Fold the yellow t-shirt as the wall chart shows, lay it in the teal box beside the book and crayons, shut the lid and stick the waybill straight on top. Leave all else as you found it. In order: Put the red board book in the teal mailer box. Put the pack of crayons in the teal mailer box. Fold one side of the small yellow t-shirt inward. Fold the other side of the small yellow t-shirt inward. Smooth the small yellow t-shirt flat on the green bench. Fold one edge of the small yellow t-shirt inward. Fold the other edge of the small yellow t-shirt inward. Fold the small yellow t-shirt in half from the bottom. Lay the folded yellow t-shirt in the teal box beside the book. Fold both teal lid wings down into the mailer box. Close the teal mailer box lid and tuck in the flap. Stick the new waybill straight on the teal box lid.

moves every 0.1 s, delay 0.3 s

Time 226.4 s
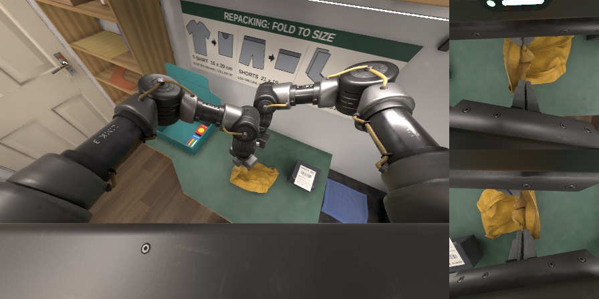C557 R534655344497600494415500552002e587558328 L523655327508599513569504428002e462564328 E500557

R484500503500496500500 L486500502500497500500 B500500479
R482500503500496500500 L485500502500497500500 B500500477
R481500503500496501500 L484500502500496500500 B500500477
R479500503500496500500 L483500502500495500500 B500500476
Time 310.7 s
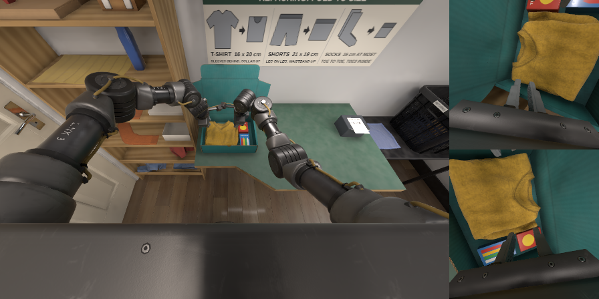C557 R520656392490595531501469595040e555611307 L482656394514590542499542409016e429564332 E500557

R515496494496500498500 L491480489503500500500
R514499494497500498508 L492480489503500500504
R515501495497500498500 L493481488503500500500
R515501496497501498508 L493482487503500500500e484486497
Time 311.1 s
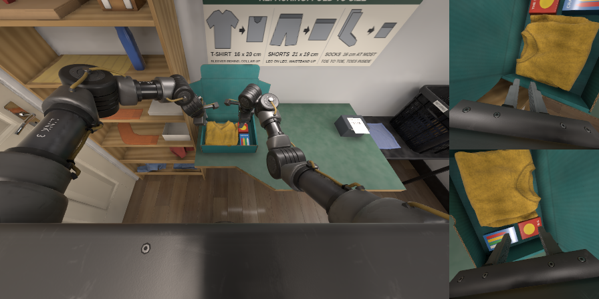C557 R526650389493596527502473596058e553612306 L479648391515588546498546411020e420559331 E500557

R515501496497501498500 L493481486503500500500e484486497
R514501496497501498508 L491482484503500500504e484486495
R515502496497500498500 L492482483503500500500
R515503497497500497508 L491483483503500500500
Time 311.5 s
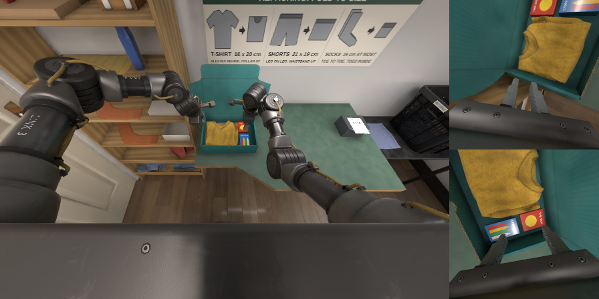C557 R532650387495597523502477597074e553612306 L476640386515586549499550413024e413554330 E500557

R516505497497500497500 L492483483503500500500
R516505498497501498500 L492483483503500500500
R510504499498501499500 L495489488
L497495495501500501503
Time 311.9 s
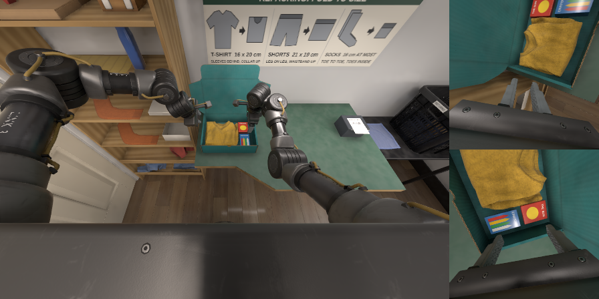C557 R538652385498598518501482598090e555612306 L472633380515583553499554416028e406548328 E500557

R500500500
L500501500
hold
hold
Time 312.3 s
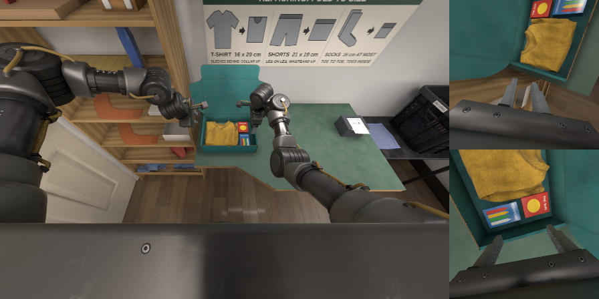C557 R541653385500599516502484599090e556612306 L470629376515582555499556417031e403547327 E500557

hold
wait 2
R500508501498500500500
R501515503496500500500
R502518504496500500500
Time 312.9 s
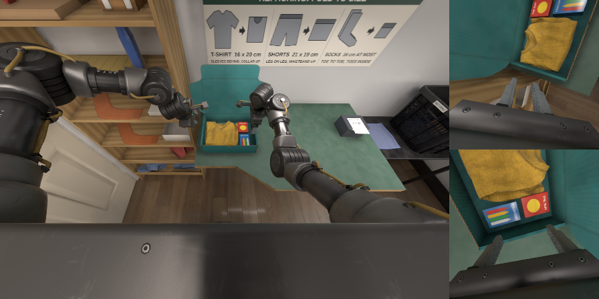C557 R541653385500599516502484599090e556612306 L470629376515582555498556417031e404547327 E500557

R502517504497500500500
R501517502497500500500
R500515502497499500500
R501513501498500500500
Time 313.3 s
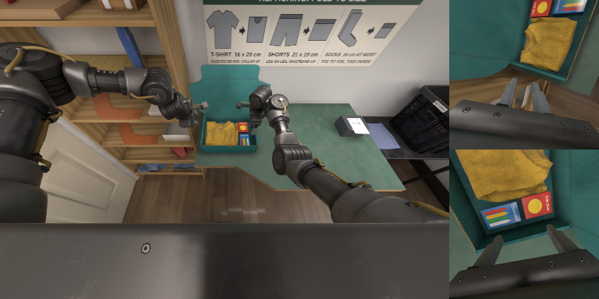C557 R541657386500599512502488599090e559610308 L470629376515582555498556417031e404547327 E500557

R502513501498500500500
R502512501498500500500
R502511501498500500500
R502511500
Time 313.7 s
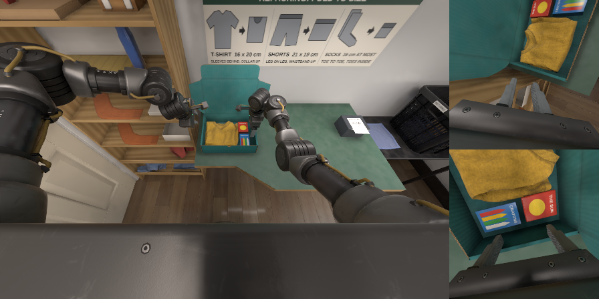C557 R542664387500600508502492600090e561607311 L470629376515582555498556417031e404547327 E500557

R502511499499500500500
R501510500
R501509500
R501509500
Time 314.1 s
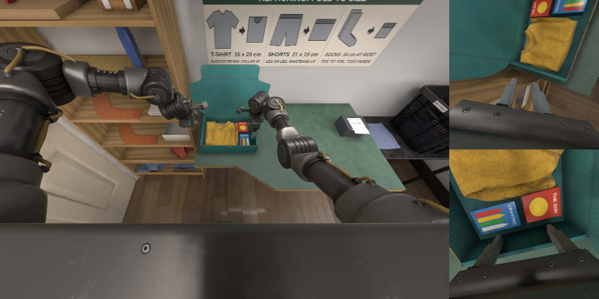C557 R543668387500600506502494600090e562605312 L470629376515582555498556417031e404547327 E500557

R501508500
R501508500
R500508500
R500508500
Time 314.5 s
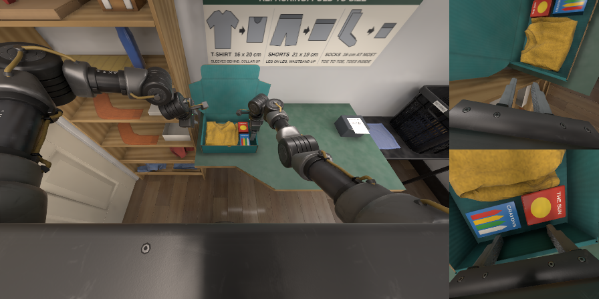C557 R543672387500600505502495600090e562604313 L470629376515582555498556417031e404547327 E500557

R500507500
R500504500
hold
hold
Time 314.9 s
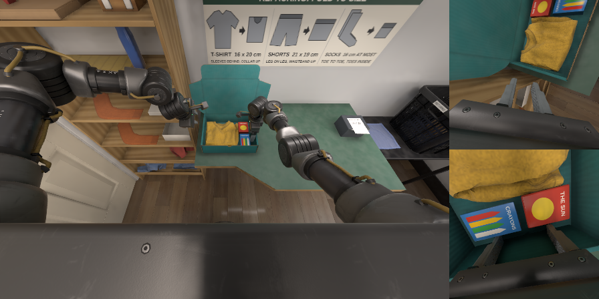C557 R543675387500600505502495600090e562604313 L470629376515582555498556417031e404547327 E500557

hold
hold
hold
R500499499
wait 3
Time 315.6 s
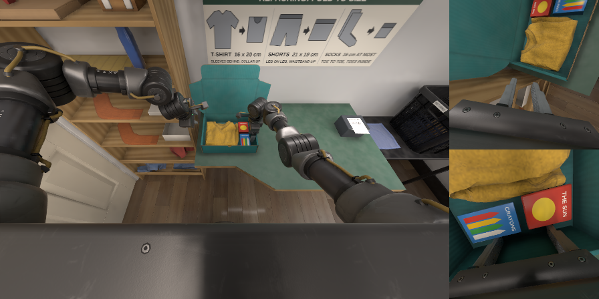C557 R543676387500600505502495600090e562604313 L470629376515582555498556417031e404547327 E500557

R498500500
R496500500
R495500500
R495500500
R495500500
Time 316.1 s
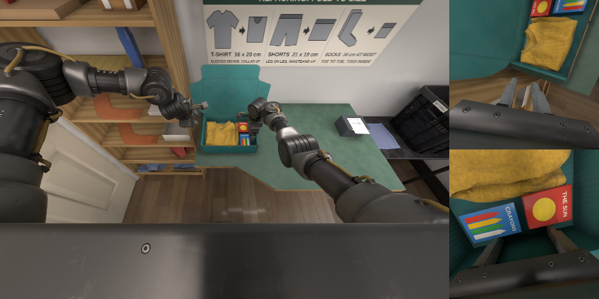C557 R542676387500600505502495600090e562604313 L470629376515582555498556417031e404547327 E500557

R495500500
R495500500
R494499500
R494499500
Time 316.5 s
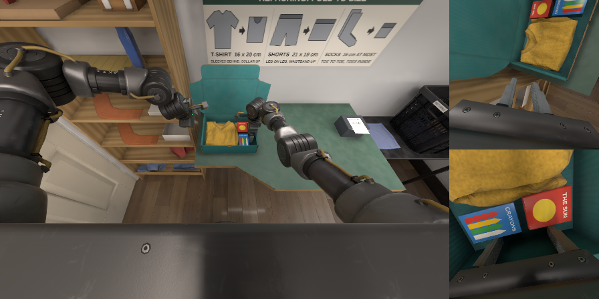C557 R541676387500600505502495600090e561603314 L470629376515582555498556417031e404547327 E500557

R494499500
R495500500
R495500500
R496500500
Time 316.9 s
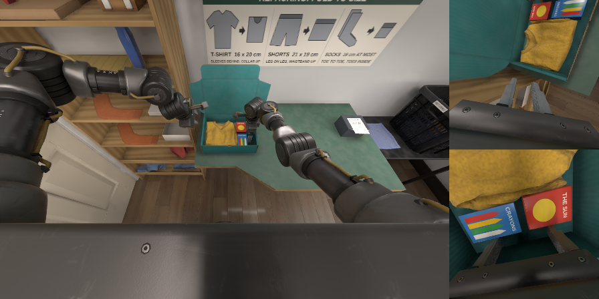C557 R539676387500600505502495600090e559603314 L470629376515582555498556417031e404547327 E500557

R496500500
R497500500
hold
hold
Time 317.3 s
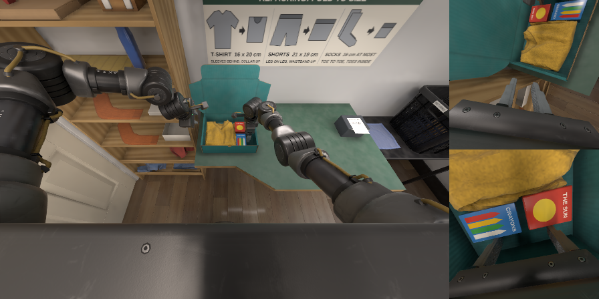C557 R537676387500600505502495600090e559602314 L470629376515582555498556417031e404547327 E500557

hold
R500490499
R500480499501500500497
R502472499503500500500
R503472498503500500500
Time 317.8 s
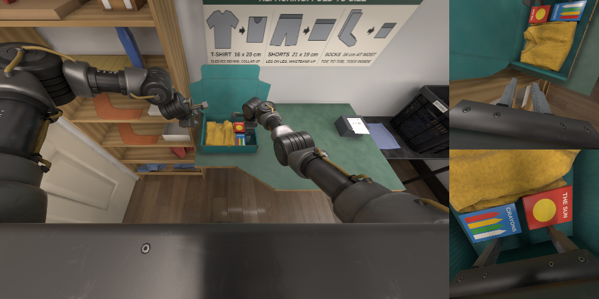C557 R536676387500600505502495600090e558602314 L470629376515582555498556417031e404547327 E500557

R504472499503500500500
R503472499503500500500
R503471500504500500500
R503470499504500500491
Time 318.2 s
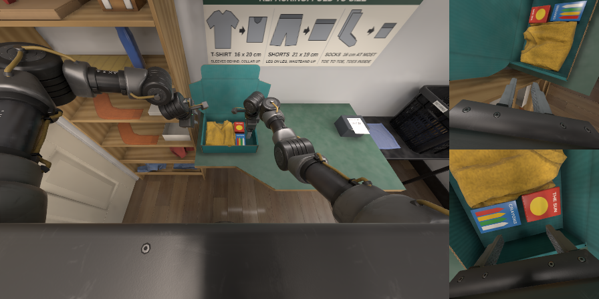C557 R537666387500600509502491600087e559606311 L470629376515582555498556417031e404547327 E500557

R505469499504500500500
R506467500505500501493
R507466502507499502500
R508466502508499502493
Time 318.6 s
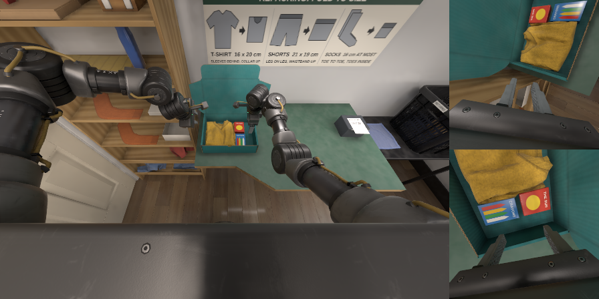C557 R539653386500599515502485599078e556610308 L470629376515582555498556417031e404547327 E500557

R509465503508499503500
R509464503508499503493
R510464505508499504500
R510465505508499504493
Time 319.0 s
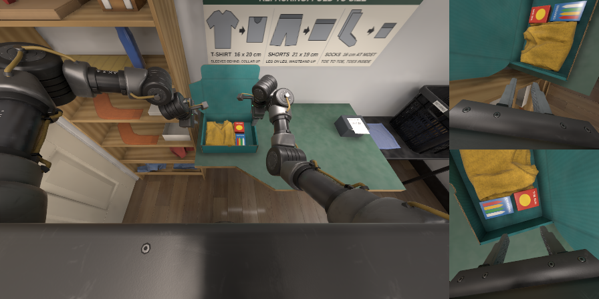C557 R541641387497597523501477597064e553611307 L470629376515582555498556417031e404547327 E500557

R510468506507499504500
R510470506506499503497
R509472508504499502500
R509473510504499502497e501490509
